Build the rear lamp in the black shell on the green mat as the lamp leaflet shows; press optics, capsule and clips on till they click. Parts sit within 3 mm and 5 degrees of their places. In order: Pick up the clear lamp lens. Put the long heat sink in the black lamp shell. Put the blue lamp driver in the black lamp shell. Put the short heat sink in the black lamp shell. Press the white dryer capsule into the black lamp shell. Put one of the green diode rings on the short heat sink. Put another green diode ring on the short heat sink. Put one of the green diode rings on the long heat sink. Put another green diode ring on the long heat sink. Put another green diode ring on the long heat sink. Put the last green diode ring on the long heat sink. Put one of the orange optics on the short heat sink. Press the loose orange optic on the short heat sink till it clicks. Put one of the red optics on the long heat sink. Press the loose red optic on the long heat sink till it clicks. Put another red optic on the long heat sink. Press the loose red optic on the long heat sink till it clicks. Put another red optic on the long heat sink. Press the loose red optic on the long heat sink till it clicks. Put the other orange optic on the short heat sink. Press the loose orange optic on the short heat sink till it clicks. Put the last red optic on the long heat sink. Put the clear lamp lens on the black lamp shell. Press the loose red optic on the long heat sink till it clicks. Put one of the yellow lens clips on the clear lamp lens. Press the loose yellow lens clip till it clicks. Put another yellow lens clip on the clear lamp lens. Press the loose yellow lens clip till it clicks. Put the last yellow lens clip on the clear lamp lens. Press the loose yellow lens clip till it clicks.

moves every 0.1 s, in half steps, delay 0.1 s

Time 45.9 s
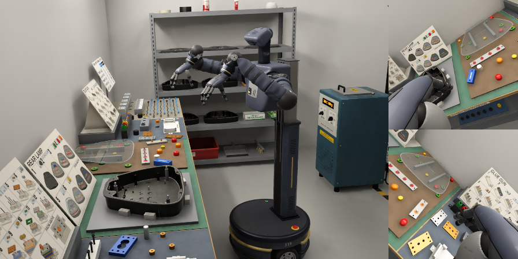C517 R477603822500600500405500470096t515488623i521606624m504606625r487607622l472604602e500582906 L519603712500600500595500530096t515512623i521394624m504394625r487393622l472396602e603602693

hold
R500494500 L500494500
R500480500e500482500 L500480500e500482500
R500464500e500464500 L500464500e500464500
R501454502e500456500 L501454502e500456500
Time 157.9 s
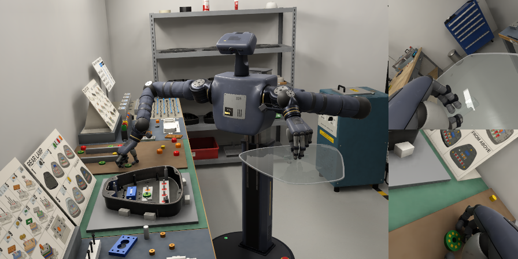C517 R409681700500600500418500442024t516520607i517573607m506543574r490540566l478539559e435602789 L586624574503598482484519597007t516464624i524442625m507443626r490457556l478458551e658596625

Rt500502500i500495500
Ri500495500
Rt500498500i500495500
Rt500500499i500499499
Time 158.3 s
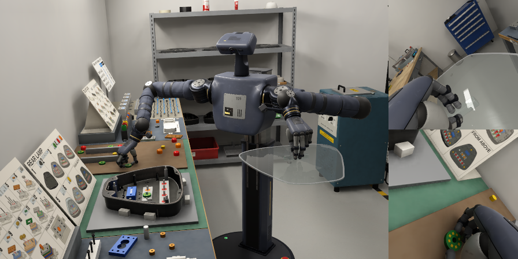C517 R409681700500600500418500442018t516522607i517568608m506543574r490540566l478539559e435602789 L586624574503598482484519597007t516464624i524442625m507443626r490457556l478458551e658596625

Rt500504499i500498499m500500498r500500498l501500499
Rt501508498i501495498m500500497r500500497l501500497
Rt501507498i501494498m500500497r500500497
R500488500t501508498i502492497m500500497r500500497l501500497
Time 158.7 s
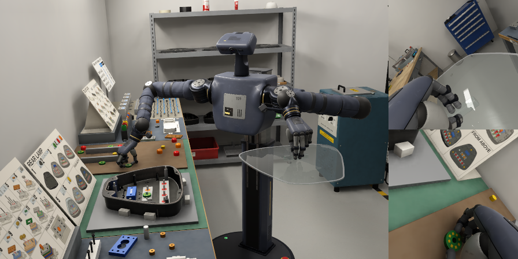C517 R409681700500600500418500442016t517524606i517567607m506543571r490540564l479539557e435602789 L586624574503598482484519597007t516464624i524442625m507443626r490457556l478458551e658596625

R500468500m500500497r500500497
R502446496i501491497m500500497r500500497l500501498
R506428489m500500497r500500497l500500498
R515424468m500500497l500500498
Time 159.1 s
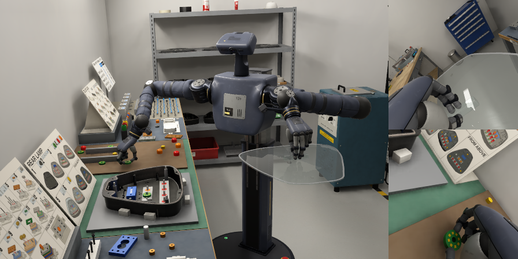C517 R409673699500600500418500442016t518524607i517568608m506543568r490540561l479540554e436600791 L586624574503598482484519597007t516464624i524442625m507443626r490457556l478458551e658596625

R527436440t499507497m500500497r500501497l500501498
R536456416e460514429
R539476405m500501498r500501498l500501499e457516408
R540490402e461518397
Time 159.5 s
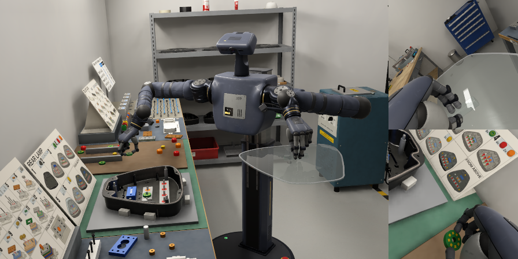C517 R417660682500600500418500442016t518525607i517568608m506544564r490541557l478541552e429602777 L586624574503598482484519597007t516464624i524442625m507443626r490457556l478458551e658596625

R543498400r500501499l500501499e467522391
R543500400e474516388
R541500401
R541498401m500501499r499501499
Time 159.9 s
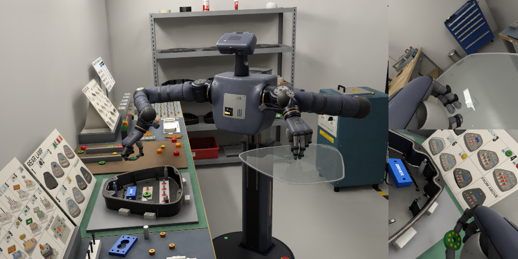C517 R426660661500600500418500442016t518525607i517568608m506544563r490542557l478542551e423606753 L586624574503598482484519597007t516464624i524442625m507443626r490457556l478458551e658597625

R543498400
R544500401
R542502402
R539506408e523506401
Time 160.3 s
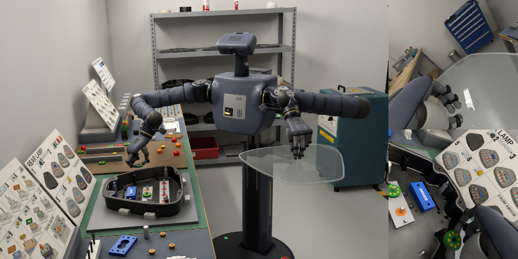C517 R434660642500600501418500442017t518525607i517568608m506545563r490542556l478542551e425610729 L586624574503598482484519597007t516464624i524442625m507443626r490457556l478458551e658597625

R534512417e526506414
R526520438e523510438
R518530463
R508526482
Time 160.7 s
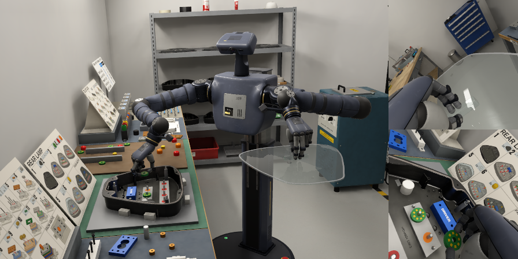C517 R441664625500600501418501442017t518525607i517568608m506545563r489542556l478542551e430612714 L586624574503598482484519597007t516464624i524442625m507443626r490457556l478458551e658596625

hold
R500502500
hold
hold
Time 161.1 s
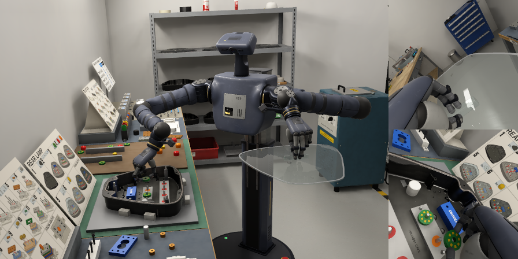C517 R442666624500600500418500442017t518525607i517568608m506545563r489542556l478542551e431613713 L586624574503598482484519597007t516464624i524442625m507443626r490457556l478458551e658596625

R506512492
R510522484
R508522488
R503516495
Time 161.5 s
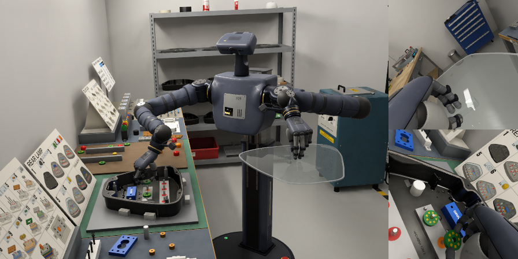C517 R443670621500600500418500442017t518525607i517568608m506545563r489542556l478542551e433615711 L586624574503598482484519597007t516464624i524442625m507443626r490457556l478458551e658596625

R500514500
R500512503t498507498i502490496r500501500
R500514503
R498518501
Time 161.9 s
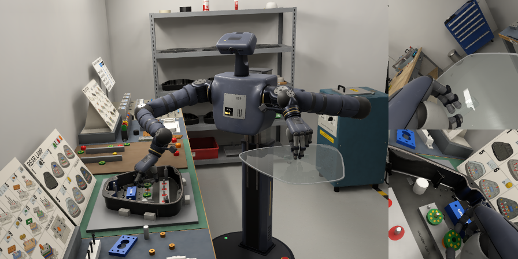C517 R443673621500600500418500442017t517525607i517568608m506545563r490543556l478542551e433616711 L586624574503598482484519597007t516464624i524442625m507443626r490457556l478458551e658596625

R500520500 Li499509497m499511494
R501516502
R500510503
hold
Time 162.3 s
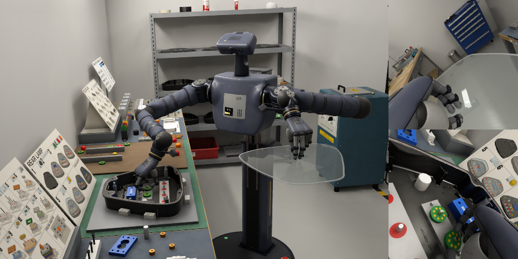C517 R443676621500600500418500442017t516525607i517568608m506545563r490543556l478542551e433618711 L586624574503598482484519597007t516465624i525442625m507443625r490457556l478458551e658596625

hold
Rt500505498i501493497
Rt500502499i500497499
Rt500499500i500501500
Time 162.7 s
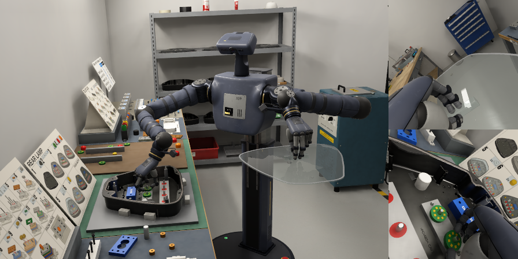C517 R443676621500600500418500442017t516525607i517568608m506545563r490543556l478542551e433618711 L586624574503598482484519597007t516465624i525442625m507443625r490457556l478458551e658596625

Rt500497500i500502500
Rt499496500i500503500
R500500500t499495500i499504500
Rt500496500i499508500m500499505r500498503l501498502
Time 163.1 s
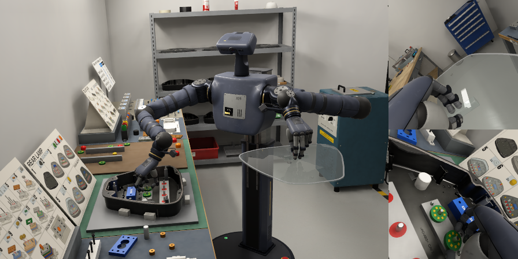C517 R443676621500600500418500442023t515520607i517571608m506545563r490543556l478542551e433618711 L586624574503598482484519597007t516465624i525442625m507443625r490457556l478458551e658596625

Ri499508500m500498507r500499503l500499503
Ri499506499m500498507r500498506l501498506
Rm500500506r500500504
R498496501i500500499m500500505r500500504l500500502
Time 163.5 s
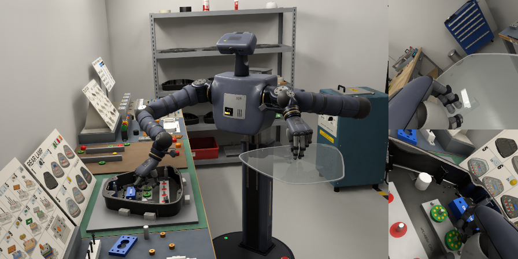C517 R443676621500600500418500442027t516518607i516578607m506543571r490541562l479539557e434618711 L586624574503598482484519597007t516465624i525442625m507443625r490457556l478458551e658596625

R497476503i500499500r500500502l500500502
R495452507r500500502e490472506
R486436523i500499501r500500502e481462521
R472432541500502500500l501500501
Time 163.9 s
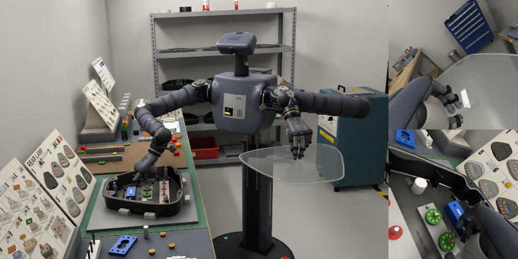C517 R442668623500600500418500442027t516518607i516577607m506543574r490541565l478539558e431613713 L586624574503598482484519597007t516465624i525442625m507443625r490457556l478458551e658596625

R454446563500506500500i500499500r500499501
R442468580500510500500
R434486586500512500500
R433496587502512499500e479486589
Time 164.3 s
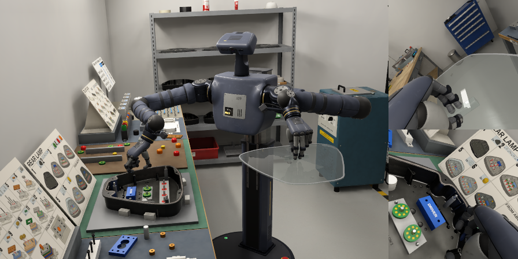C517 R430660639500600500415499448027t516518607i516576607m506543574r490540566l479539559e425610729 L586624574503598482484519597007t516465624i525442625m507443625r490457556l478458551e658596625

R434500589502512499500e485486590
R436500588500512500500e491486590
R436500588500512500500
R434500589500512500500
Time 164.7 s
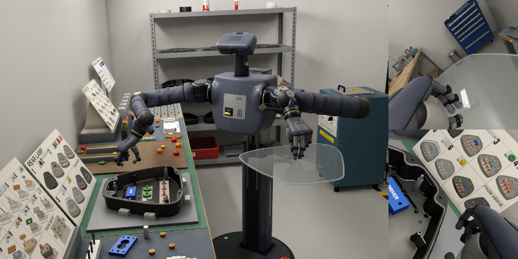C517 R416660657500600500410500456027t516518607i516576607m506543574r490540566l479539559e423607749 L586624574503598482484519597007t516465624i525442625m507443625r490457556l478458551e658597625

R434502589500512500500
R436504588500512500500
R436506588500512500500
R436508588500512500500
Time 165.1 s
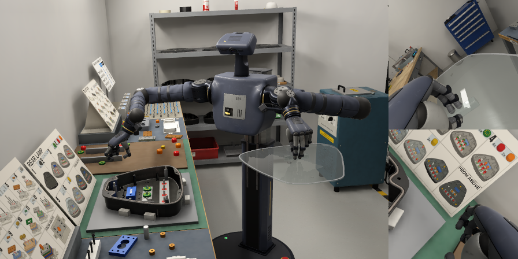C517 R402661676500600500407500464027t516518607i516576607m506543574r490540566l479539559e425605767 L586624574503598482484519597007t516465624i525442625m507443625r490457556l478458551e658597625

R436508588500512500500
R436510588500512500500 Lt503481493
R433510587500510500500
R434510586500508500500
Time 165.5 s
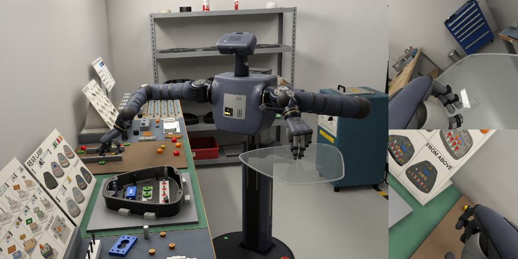C517 R387663695500600500404500472027t516518607i516576607m506543574r490540566l479539559e430603780 L586624574503598482484519597007t516465624i525442625m507443625r490457556l478458551e658597625

R440508581
R448508571
R459506557
R470504542
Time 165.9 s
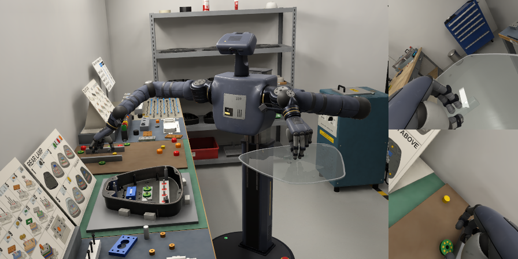C517 R376665710500600500404500474027t516518607i516576607m506543574r490540566l479539559e434600789 L586624574503598482484519597007t517465624i525442625m507443625r490457556l478458551e658597625

R484502522
R494500508
hold
hold
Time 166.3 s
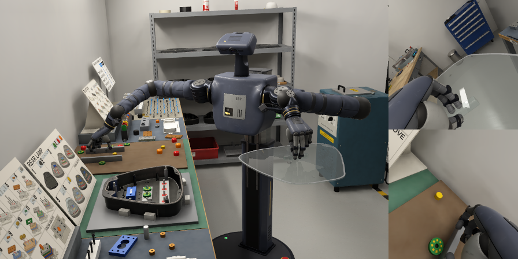C517 R374665713500600500404500474027t516518607i516576607m506543574r490540566l479539559e435600790 L586624574503598482484519597007t517465624i525442625m507443625r490457556l478458551e658597625

Lt501481493m499510495
hold
R502500499
hold
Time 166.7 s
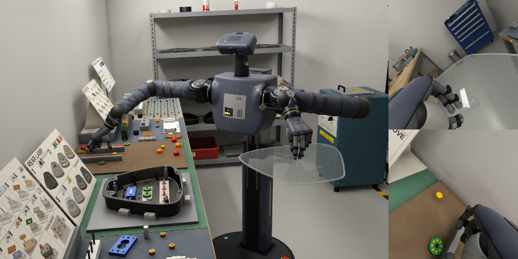C517 R374665713500600500404500474027t516518607i516576607m506543574r490540566l479539559e435600790 L586624574503598482484519597007t516465624i525442625m507443625r490457556l478458551e658597625

hold
hold
R500512500515500503500
R502524499531500508500
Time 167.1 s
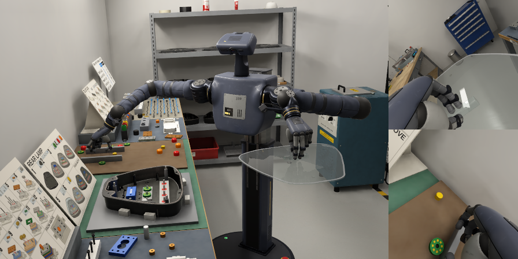C517 R374666713499600504404500474027t516518607i516576607m506543574r490540566l479539559e434600788 L586624574503598482484519597007t516465624i525442625m507443625r490457556l478458551e658597625

R500528497536500511500e476512457
R500526497536500511500e478510456
R500524500538500510500
R501526502536500508500
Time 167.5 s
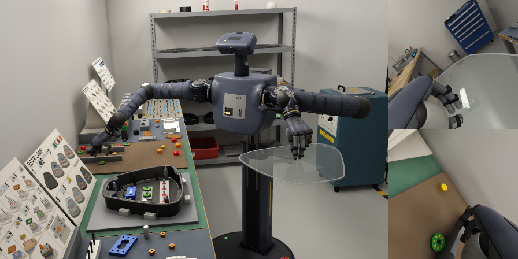C517 R374671713492595531404500474027t516518607i516576607m506543574r490540566l479539559e429603779 L586624574503598482484519597007t516465624i525442625m507443625r490457556l478458551e658597625

R502526499535500510500
R500526497535500510500
R500528500521500506500
R500528500507500502500
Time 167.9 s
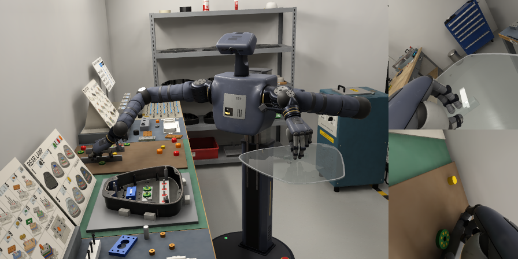C517 R374677713486585551404500474027t516518607i516576607m506543574r490540566l479539559e426607769 L586624574503598482484519597007t516465624i525442625m507443625r490457556l478458551e658597625

R501524502
R501516502500500500500
R500510503
hold
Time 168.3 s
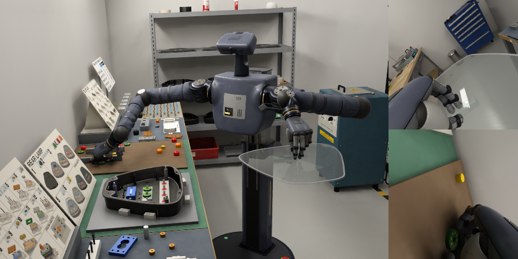C517 R374680714486585551403500474027t516518607i516576607m506543574r490540566l479539559e426609768 L586624574503598482484519597007t516465624i525442625m507443625r490457556l478458551e658597625

hold
Rt501500500
Rt501504500i500496501 Lm499509496
Rt501505500
Ri501495500
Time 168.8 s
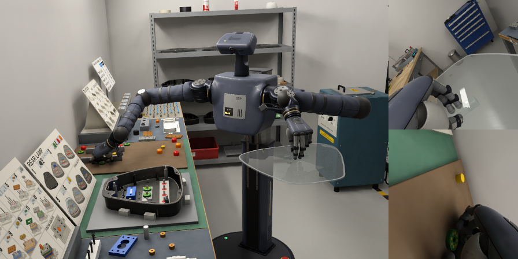C517 R373680714486585551403500474022t516522607i516574608m506543574r490540566l479539559e426609768 L586624574503598482484519597007t516465624i525442625m506443626r490457556l478458551e658597625

Ri501495500
Ri501495500
Rt500501500i500495500
Rt500496500i501495500
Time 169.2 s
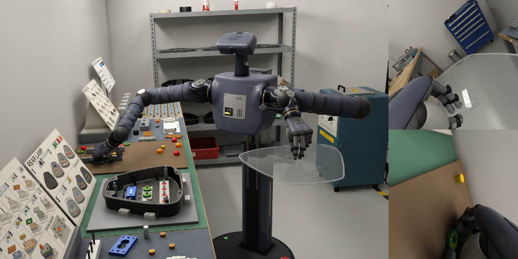C517 R373680714486585551403500474019t516523607i517570608m506543574r490540566l479539559e426609768 L586624574503598482484519597007t516465624i525442625m506443626r490457556l478458551e658597625

Ri501495500
Ri501495500
Ri501495500
Ri501495500
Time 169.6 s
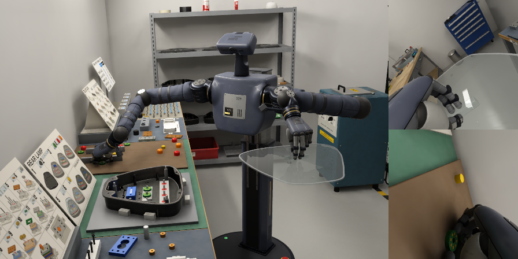C517 R373680714486585551403500474021t516519607i518566608m506543574r490540566l479539559e426609768 L586624574503598482484519597007t516465624i525442625m506443626r490457556l478458551e658597625

Ri501495500
Ri500495500
Ri500495500
Ri500498500
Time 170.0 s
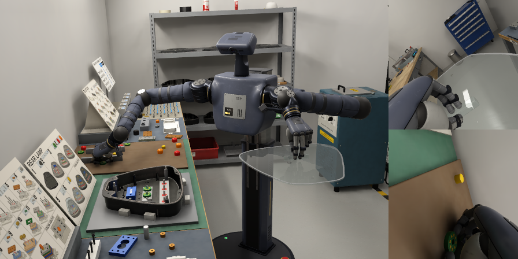C517 R373680714486585551403500474020t516519607i518563608m506543574r490540566l479539559e426609768 L586624574503598482484519597007t516465624i525442625m506443626r490457556l478458551e658597625

Rt500503499i500498499
Rt500507499i501495498m500500497r500500497l500500498
Rt500509498i501493497
R503504500499500498500t500506498m500500497r500500497l501500497
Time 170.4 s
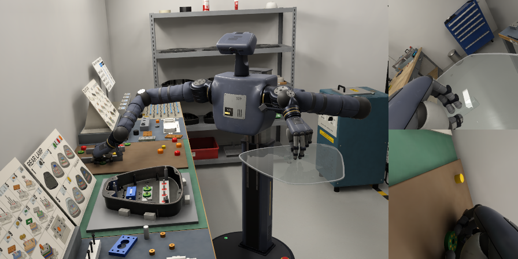C517 R374680714486585551403500474016t516522607i518564608m506543572r490540564l479539557e426609768 L586624574503598482484519597007t516465624i525442625m506443626r490457556l478458551e658597625

R503502492485500495500m500500497r500500497
R506502479471500491500m500500497l501501498
R506504473465500490500m500500497r500500497l500500498
R508504472462500490500
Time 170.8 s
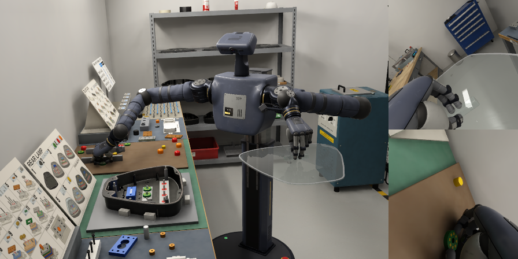C517 R375680709491594533403500474016t517523607i517565608m506543568r490540560l479540554e427608771 L586624574503598482484519597007t516465624i525442625m506443626r490457556l478458551e658597625

R509504477462500490500i502491496m500500497r500501497l500500498
R507504481462498490500
R502504490461498489500t500503498m500500497r500501498l500501498
R500504497461500489500
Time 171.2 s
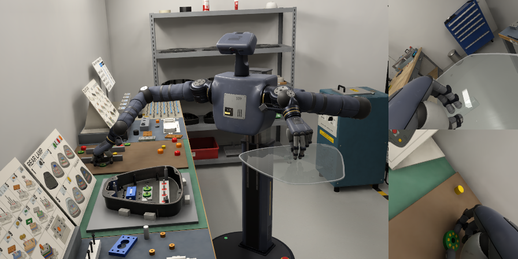C517 R376681705498600506404500474016t517524607i518565608m506543564r490541557l479540552e429606778 L586624574503598482484519597007t516465624i525442625m506443626r490457556l478458551e658597625

R500504500464500489500m500501498r500501498l500501499
R501500502468500491500
R501482502
R502458499493500498500t500502498i501492496m500501499r499501499l500501499
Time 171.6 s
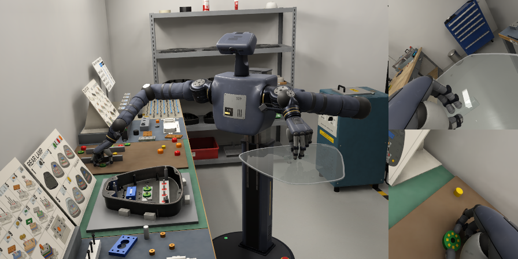C517 R377680704503599489403500474016t517523607i518565608m506544563r490542556l478541551e432604784 L586624574503598482484519597007t516465624i525442625m506443626r490457556l478458551e658597625

R505436493t500501499i501492497
R512426487t499499499i500494498m500501500
R530428464500498500500m500500501r500500501l501500501
R547442441501494502500m500500502
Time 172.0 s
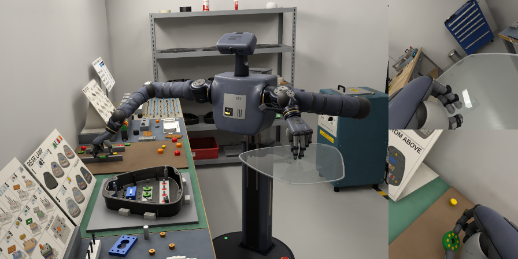C517 R381663698503599488404500473018t517521607i518564608m506545563r490542556l478542551e433601786 L586624574503598482484519597007t516465624i525442625m506443626r490457556l478458551e658597625

R559464425503492500500i501496498m500499502r500500502l501499501
R562482419503492500500e475508447
R564494418503490500500e476510442
R565498417503490500500e476512436 Li497510496
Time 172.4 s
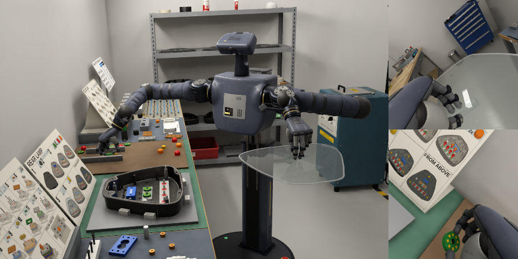C517 R393660683503600491406500467018t517521607i518564608m506544565r490542558l479541552e428603776 L586624574503598482484519597007t516465624i525442625m506443626r490457556l478458551e658596625

R565502417503490500500l500500501e478516429
R565500417504490502500e480514422
R565500417503490500500
R565500417501490502500
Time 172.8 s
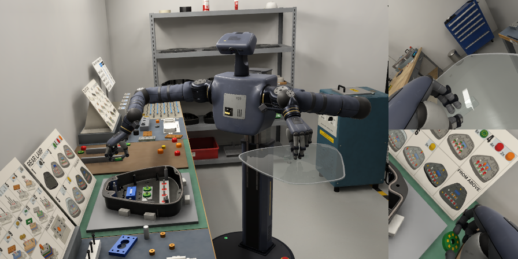C517 R409660663503600493409500459018t517521607i518564608m506544565r490543558l478541553e424606760 L586624574503598482484519597007t516465624i523442625m506443626r490457556l478458551e658597625

R564500418501490502500
R565500420504490502500
R565498417504492502500e502506405
R565498417501492502500e508502406
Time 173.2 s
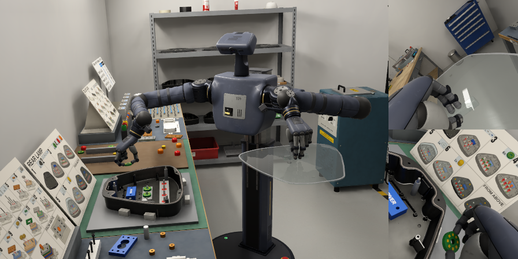C517 R422660647502600496411500454018t517521607i518564608m506544565r490543558l478541553e424609740 L586624574503598482484519597007t516465624i523442625m506443626r490457556l478458551e658596625

R565500417501490502500
R567500418503490500500
R565498417501490502500
R564498418503490503500e532500409
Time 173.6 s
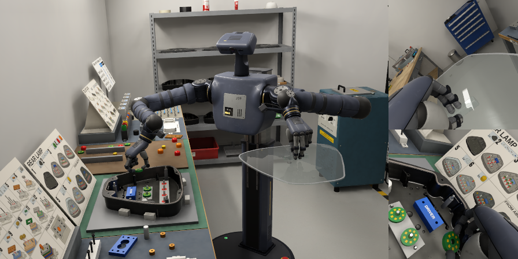C517 R436660629502600498415500448018t517521607i518564608m506544565r490543558l478541553e428611720 L586624574503598482484519597007t516465624i523442625m506443626r490457556l478458551e658596625

R565500420503490503500e538496409
R567498418501492502500e545498411
R565502420501494502500e552502413
R562502419e557502419
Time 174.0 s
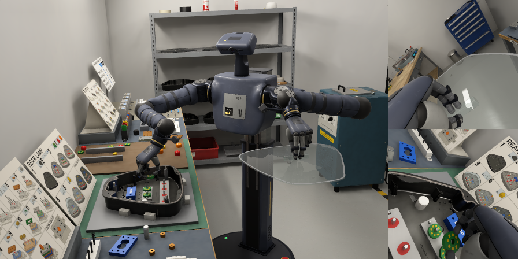C517 R452660609500600501418500442018t517521607i518564608m506544565r490543558l478541553e438611700 L586624574503598482484519597007t516465624i523442625m506443626r490457556l478458551e658597625

R558510429t500503499i501495497r500500499l500500499e556504430
R547516441i501494497m500501499
R531524460t500504499i501493497
R519528479t499501499i500495498r500501499
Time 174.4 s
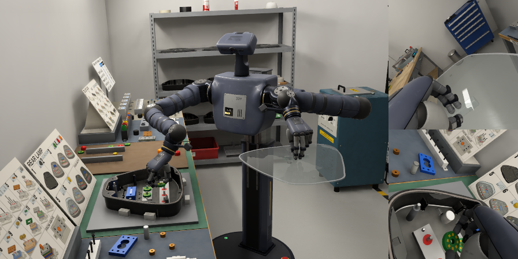C517 R461664598500600501418500442018t517522607i518564608m506545564r490542557l478541552e449612687 L586624574503598482484519597007t516465624i523442625m506443626r490457556l478458551e658597625

R508520493
Rt499500499
Ri501496498m500499501r500499501
Rl501500501 Lt500481493
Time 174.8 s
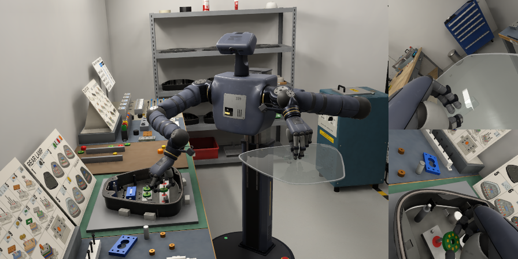C517 R462666597500600500418500443018t517521607i518564608m506545564r490542557l478541552e451614686 L586624574503598482484519597007t516465624i523442625m506443626r490457556l478458551e658597625

hold
hold
hold
R498498501
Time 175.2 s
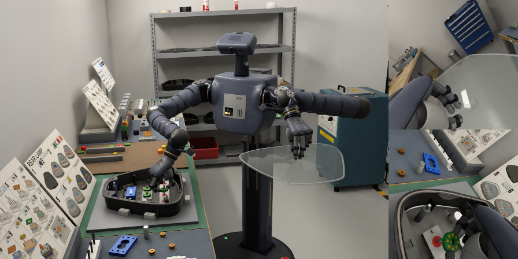C517 R462666597500600500418500442018t517521607i518564608m506544565r490542558l478541553e451614687 L586624574503598482484519597007t515465624i523442625m506443626r490457556l478458551e658597625

hold
hold
hold
R502512490
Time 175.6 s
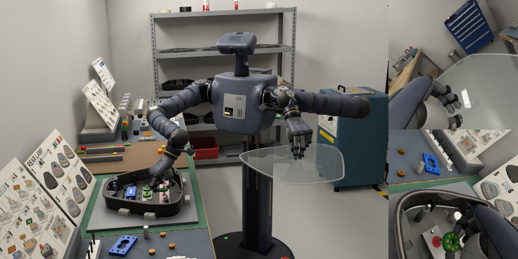C517 R461666597500600500418500443018t517521607i518564608m506544565r490542558l478541553e450613687 L586624574503598482484519597007t515465624i523442625m506443626r490457556l478458551e658597625

R503522482
R504522486
R502516496
R501514502
